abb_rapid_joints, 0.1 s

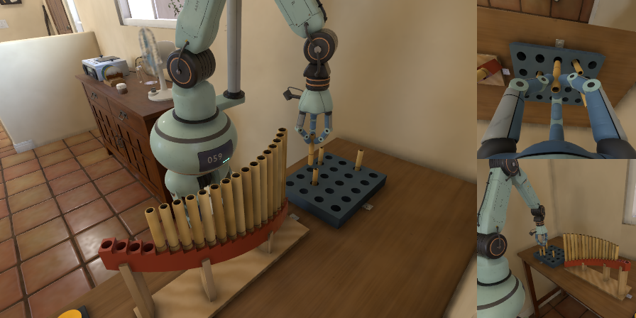R joints -24 16 123 -6 34 -42, 351 159 147, 0 -1 -100, 34 94 -1, 8, tips 0 -13 146, 10 6 145, -10 6 145. Torso joints 287. Base. Camera 780 -421 520, -69 50 -52, 62 79 -7
MoveAbsJ [-23.9,16.3,123.1,-5.7,34.3,-41.8], vmax, fine, tool0;
g_MoveTo 8.1;
Set_thumb [0.0,-12.7,145.6];
Set_index [9.8,6.3,145.1];
Set_middle [-9.8,6.4,145.5];
Set_torso [286.7];
Set_base [0.0,0.0,0.0];

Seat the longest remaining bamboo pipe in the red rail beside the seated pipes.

MoveAbsJ [-21.0,10.3,124.4,-4.6,38.9,-45.8], vmax, fine, tool0;
g_MoveTo 0.0;
Set_thumb [0.0,2.7,137.7];
Set_index [-7.7,-4.9,133.2];
Set_middle [8.5,-4.8,132.8];
